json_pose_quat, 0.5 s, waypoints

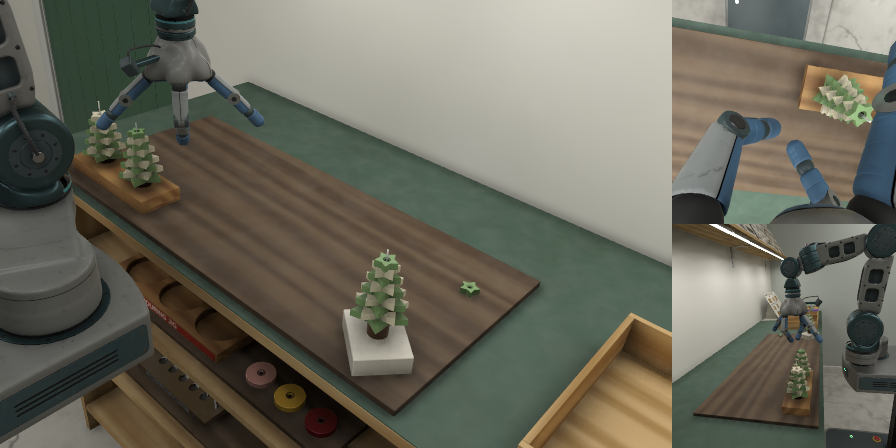R 379 125 163, 0 1 -100, 59 80 1, 16, tips 0 -18 158, 124 0 138, 0 17 157, -124 0 138. Base. Camera -202 -710 639, 64 54 -54, 67 -74 6
{"arm": {"position": [0.379, 0.125, 0.163], "rotation": [0.001, -0.312, -0.950, -0.003], "gripper": 0.016, "thumb": [0.000, -0.018, 0.158], "index": [0.124, 0.000, 0.138], "middle": [0.000, 0.017, 0.157], "ring": [-0.124, 0.000, 0.138]}, "base": [0.000, 0.000, 0.000]}

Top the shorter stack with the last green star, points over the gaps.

{"arm": {"position": [0.443, -0.054, 0.123], "rotation": [0.003, -0.303, -0.953, -0.001], "gripper": 0.017}}
